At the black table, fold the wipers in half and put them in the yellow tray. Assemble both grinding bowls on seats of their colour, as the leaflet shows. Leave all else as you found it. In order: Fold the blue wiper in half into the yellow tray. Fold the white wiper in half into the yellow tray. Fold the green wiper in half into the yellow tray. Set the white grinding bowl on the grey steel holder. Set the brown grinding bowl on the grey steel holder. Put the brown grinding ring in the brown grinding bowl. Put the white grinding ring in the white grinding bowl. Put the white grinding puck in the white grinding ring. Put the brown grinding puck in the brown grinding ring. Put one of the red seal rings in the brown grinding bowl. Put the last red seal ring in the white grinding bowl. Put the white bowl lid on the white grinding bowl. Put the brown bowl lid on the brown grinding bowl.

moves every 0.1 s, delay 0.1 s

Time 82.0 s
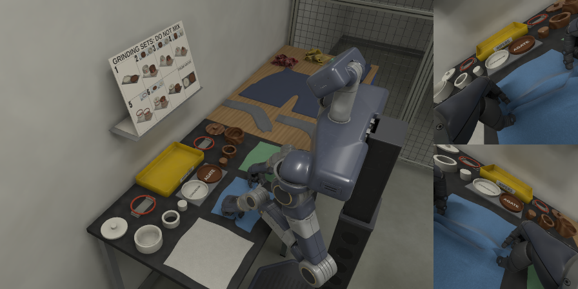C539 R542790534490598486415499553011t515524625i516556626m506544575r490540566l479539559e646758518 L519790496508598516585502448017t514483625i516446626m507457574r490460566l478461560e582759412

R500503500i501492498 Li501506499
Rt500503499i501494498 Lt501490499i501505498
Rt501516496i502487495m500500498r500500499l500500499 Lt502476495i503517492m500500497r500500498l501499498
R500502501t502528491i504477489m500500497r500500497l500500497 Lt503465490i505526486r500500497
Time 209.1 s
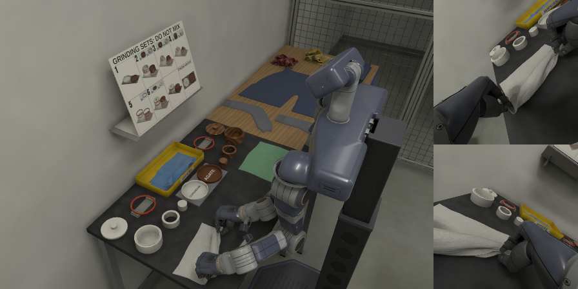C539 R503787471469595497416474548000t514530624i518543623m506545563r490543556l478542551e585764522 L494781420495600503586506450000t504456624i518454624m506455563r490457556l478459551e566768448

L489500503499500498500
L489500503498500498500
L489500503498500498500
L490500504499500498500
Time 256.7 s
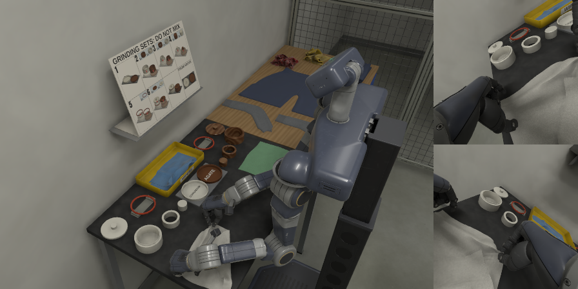C539 R494777472490599489407495535000t515531624i518545624m507544567r490542560l479541554e575760521 L475787429507599512589499455043t515493624i515413626m506457574r490460566l479461559e556768437

L501505500
L501503500
L501502500
hold
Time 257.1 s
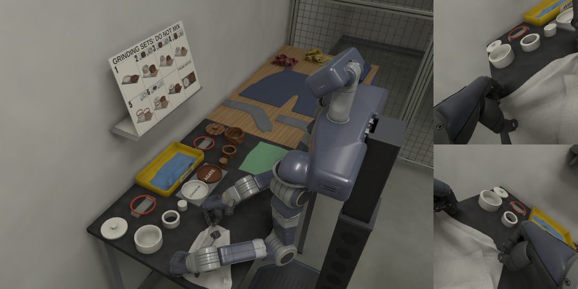C539 R494777472490599489407495535000t515531624i518545624m507544567r490542560l479541554e575760521 L475790429507599512589499454043t515493624i515413626m506457574r490460566l479461559e556769437

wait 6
L502500501
L502501501
L501502501
L501503500
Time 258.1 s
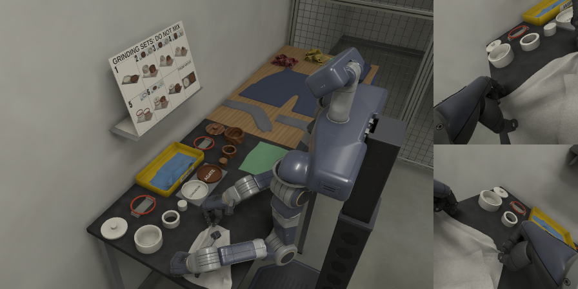C539 R494777472490599489407495535000t515531624i518545624m507544567r490542560l479541554e575760521 L475790429507599512589499454043t515493624i515413626m506457574r490460566l479461559e557769438

L502503501
L502503501
hold
hold
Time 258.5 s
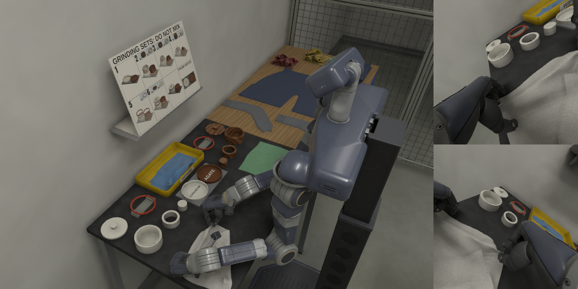C539 R495777472490599489407495535000t515531624i518545624m507544567r490542560l479541554e575760521 L475791429507599512589499454043t515493624i515413625m506457574r490460566l479461559e557768438

Li500501500
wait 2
Lt500491500i500508500
Lt500488500i500512500
hold
Lt500501500i500512500
L501503500t500503500i500512500
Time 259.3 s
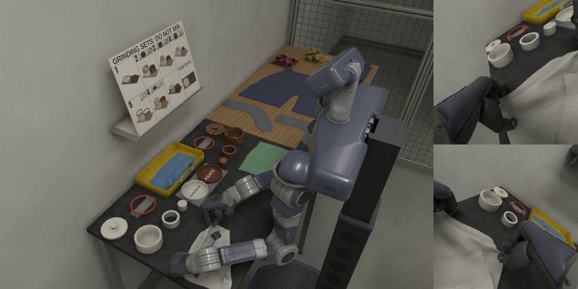C539 R495777472490599489407495535000t515531624i518545624m507544567r490542560l479541554e575760521 L475791429507599512589499454036t515489624i515420626m506457574r490460566l479461559e557768438

Li500513500
Li501514499
Lt500492500i501510498
Lt501477498i503523494m500500497r500500498l500500498
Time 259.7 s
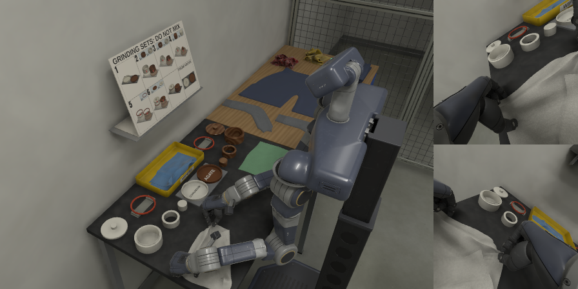C539 R494777472490599489407495535000t515531624i518545624m507544567r490542560l479541554e575760521 L474791430506599512589500454036t515492624i514426627m506457574r490460566l479461559e557769438

Lt502465493i505531488r500500497
Lt503463491i505527488m500500497r500500497l501500497
Lt502470491i503517493m500500497r500500497
Lt501487496i501507499m500500497r500500497l501499498
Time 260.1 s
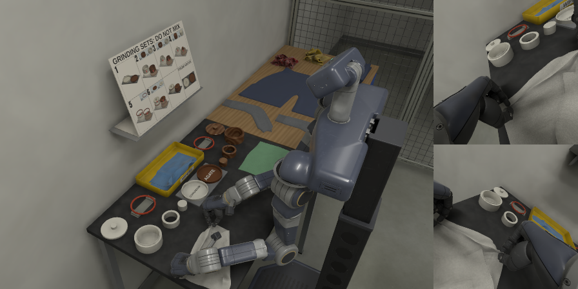C539 R495777472490599489407494535000t515531624i518545624m507544567r490542560l479541554e575760521 L475791429508599512589499454000t517468621i518454618m506457571r490460563l479461557e557769438

L502501501t501485495i501508498m500500497r500500497l501499498
L502502501t501479493i502513495m500500497r500500497l500500498
Lt502474490i503517492m500500497l500500498
Lt502476491i503515493m500500497r500499497l500500498
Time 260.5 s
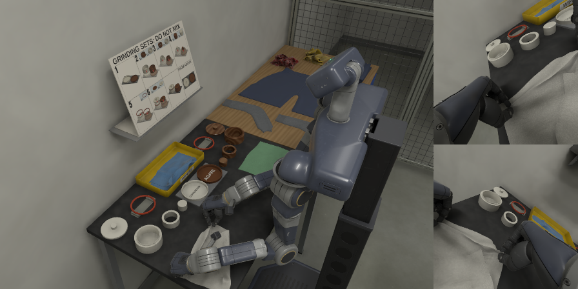C539 R495777472490599489407495535000t515531624i518545624m507544567r490542560l479541554e575760521 L475791429507599512589499454000t516468623i518455620m507456567r490460560l479460554e557768438

Lt501480494i502511496m500500497l500499498
Lt500485496i501506499m500499498
Lt500489498i500502501r499499499l500499499
L501503500t499490498i499500501m500499499l500499499
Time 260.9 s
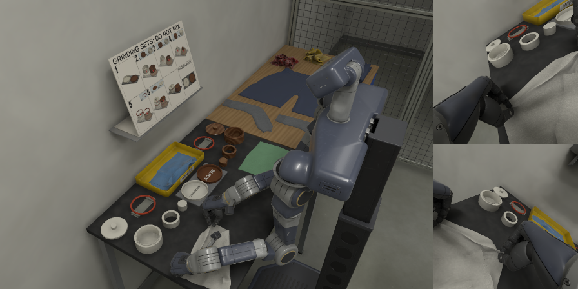C539 R495777472490599489407495535000t515531624i518545624m507544567r490542560l479541554e575760521 L475791429507599512589499454000t516470624i519458621m507456564r490459557l479459552e557768438

Lt499491498i499497502r500498499
L501503500t499492498i499496502m500500501r500499501l500500501
Lt499493499i499495503m500501503r500500502l501501502
L501502500t499494499i499494503m500501504r500501503l501501503
Lt499495499i499494502m500500504r500501504l501501503
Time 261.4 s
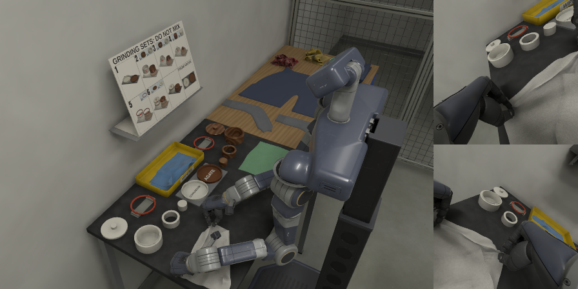C539 R495777472490599489407495535000t515531624i518545624m507544567r490542560l479541554e575760521 L475791429507599512589499454000t516472625i518457622m507456564r490458557l478459552e557769438

Lm500500504l500501503
L501502500t499494500i500501500m500500504r500501503
Ll500500502
Lt499494499m500500502r500500502
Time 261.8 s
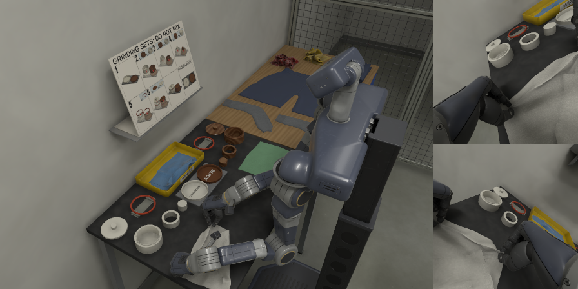C539 R495777472490599489407495535000t515531624i518545624m507544567r490542560l479541554e575760521 L475791429508599512589499454001t516471625i517453624m507456570r490459562l478460556e557769438

Lm500500502r500500502l501500502
hold
R500499500 L500500500t499497499i500497501
R500497499 L500496499502500501500t499507500i498483503m500500501r500500501
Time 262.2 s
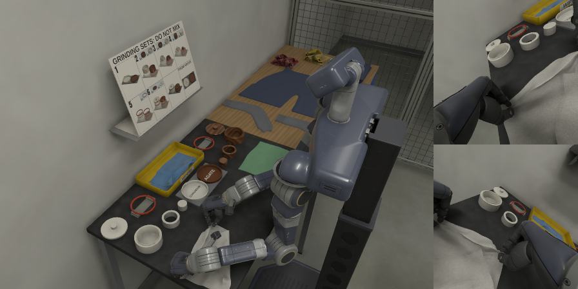C539 R495777472490599489407494535000t515531624i518545624m507544567r490542560l479541554e575760521 L475791429508599512589499454000t516470625i517453624m507456572r490459564l479460558e557769438

R500494498 L500491498504500501500t499518500i497467502m500500502r500500502l500501501
R500491498 L500485497505500501500t499521500i498469500
R500489498500500501500 L500482496505501500500t500514499i500480498
R500487499 L500483497506501500500
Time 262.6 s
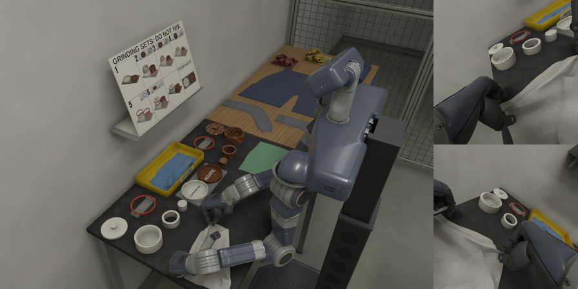C539 R494775471490599489407494535000t515531624i518545624m507544567r490542560l479541554e574759520 L474786428507598518589502454033t515487625i515421626m507456574r490460566l479461559e555768436

R500485500500500501500 L499485498507501499500
R500484501501500502500 L498488499507501498500t500501500i500499500
R501484502 L498490499508502497500
R502482502500501501500 L499490500508502497500
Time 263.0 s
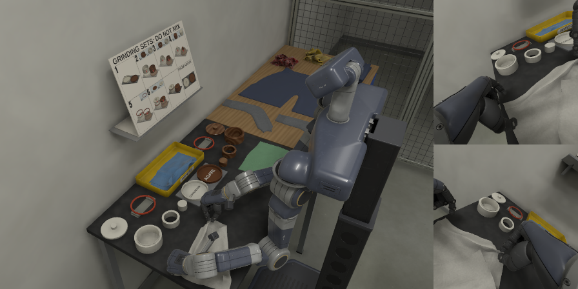C539 R493768471488599490407492535000t515531624i518545624m507544567r490542560l479541554e571758519 L473780428509596527588505453040t515491624i515416625m507456574r490460566l479461559e550768433

R502480503500501502500 L498491500508502497500
R502480504 L498492500508501496500
R502480504501500501500 L498493500508501496500
R502481504501501502500 L498493501508502497500
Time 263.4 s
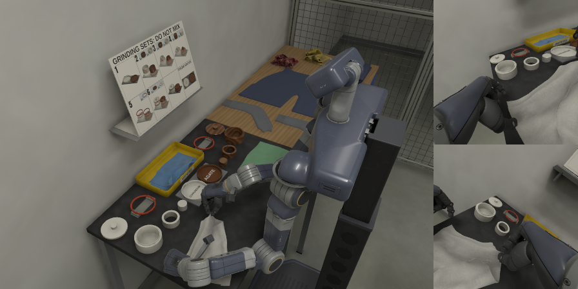C539 R493760472486598490407490536000t515531624i518546624m507544567r490542560l479541554e569756518 L472777428515591539587506452040t515491624i515416625m507456574r490460566l479461559e544767429

R502482504501501502500 L498494501508502497500
R502482505 L499495501507501498500
R502482507501501501500 L500495501506500498500
R503483508501501502500 L501495502506500498500
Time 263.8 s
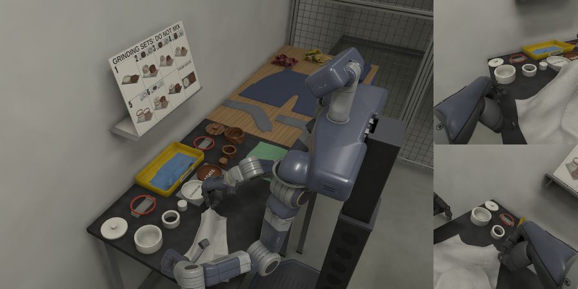C539 R494752474484598492408488537000t515531624i518546624m507544567r490542560l479541554e566754517 L471774429520585549586508450040t515491624i515416625m507456574r490460566l479461559e540766426

R504483509 L502495504506501498500
R505483510500501501500 L503496505506501498500
R505484510501501501500 L503496505505500498500
R505484511501501502500 L503496505505500498500
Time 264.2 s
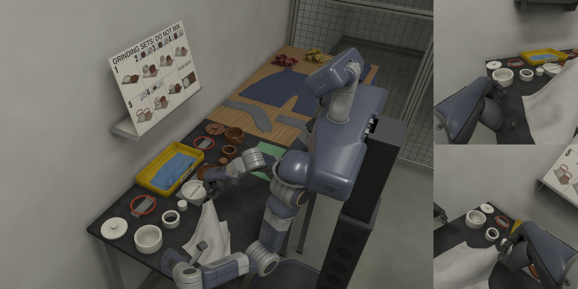C539 R495745478481598493409486538000t515531624i518545624m507544567r490542560l479541554e564752517 L472772431523580556586510451040t515491624i515416625m507456574r490460566l479461559e539765426

R505484511 L503497505505501498500
R505485511500501501500 L503498506505501498500
R505486512501502501500 L503498506505500499500
R505486512501501502500 L504497506505500499500
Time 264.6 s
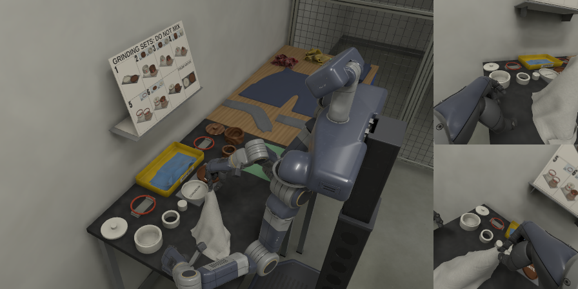C539 R496738483479598494410483539000t515531624i518545624m507544567r490542560l479541554e562751518 L472771433526574562586511451040t515491624i515416625m507456574r490460566l479461559e539765426

R506486512501501502500 L504497507505501498500
R507487512 L504498507504501498500
R506487513501501501500 L503499507504500499500
R506487514501501502500 L504499508504500499500
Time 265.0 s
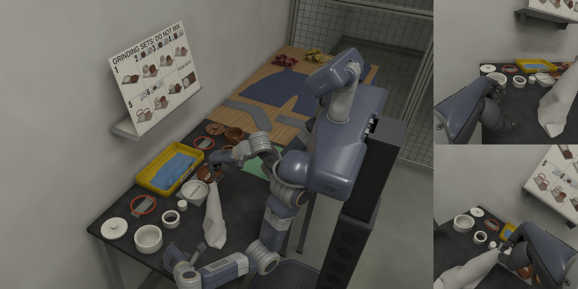C539 R498732489477597495411481541000t515531624i518545624m507544567r490542560l479541554e561750519 L474770436528569566586512451040t515491624i515416625m507456574r490460566l479461559e540766427

R507488513 L504499508504501499500
R507490512500501501500 L504498507504501500500
R505492509500502501500 L504499506503500500500
R504494507501501501500 L503499505502500500500
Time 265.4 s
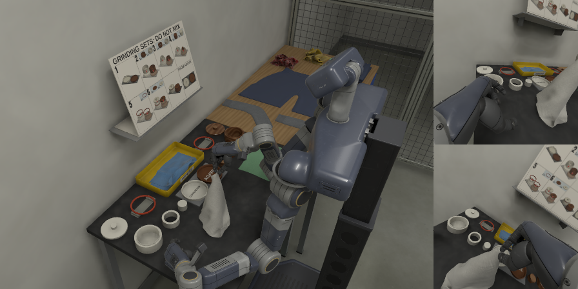C539 R500728494475597496412479542000t515531624i518545624m507544567r490542560l479541554e560749520 L475770439530565570586514451040t515491624i515416625m507456574r490460566l479461559e541766428

R503496504
R502498502
hold
hold
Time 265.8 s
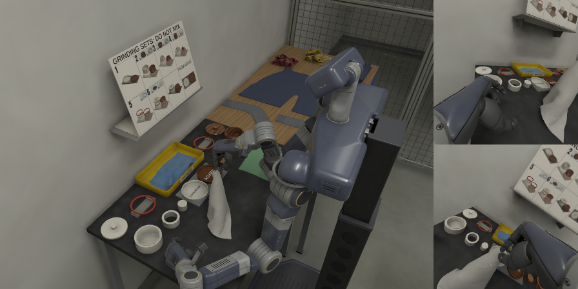C539 R501726496474597497412478542000t515531624i518545624m507544567r490542560l479541554e559749520 L475770440530564571586515451040t515491624i515416625m507456574r490460566l479461559e542766429

hold
hold
hold
hold
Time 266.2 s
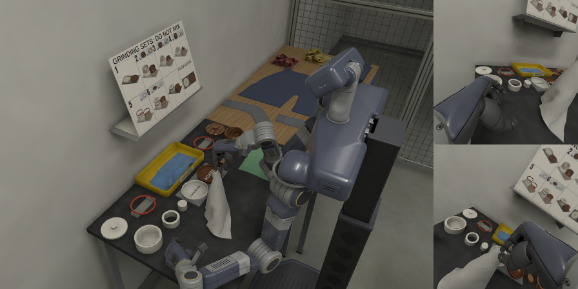C539 R501726496474597497412478542000t515531624i518545624m507544567r490542560l479541554e559749521 L475770440530564571586515451040t515491624i515416625m507456574r490460566l479461559e542766429

hold
hold
hold
hold
